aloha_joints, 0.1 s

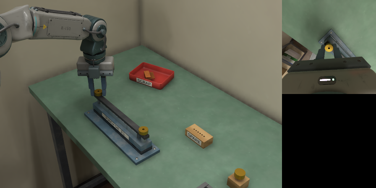R joints -37 39 -37 82 24 68 144, 615 138 92, -1 0 -100, 54 -84 -1, 27. Torso joints 393. Camera -74 -520 730, 67 47 -57, 56 -82 -2
[-0.648, 0.675, -0.639, 1.435, 0.416, 1.181, 2.520, 0.24, 0.393]

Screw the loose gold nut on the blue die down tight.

[-0.647, 0.675, -0.638, 1.435, 0.415, 1.180, 2.517, 0.38, 0.393]
